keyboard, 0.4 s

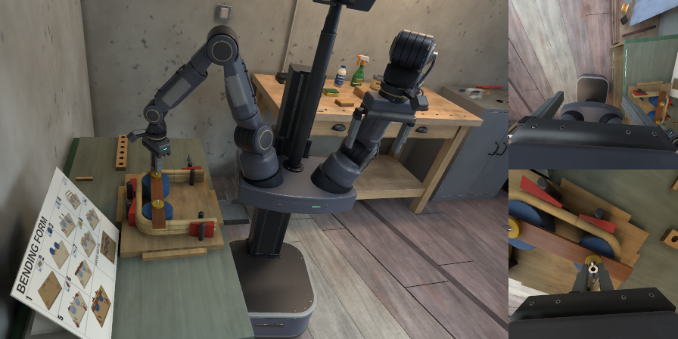R -245 719 1044, 1 100 1, -71 0 70, 17. L 345 342 713, 0 100 0, -100 0 -9, 110. Base. Camera 1601, 9 54 84, 99 -16 0

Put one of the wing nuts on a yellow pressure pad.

R> f11 x17
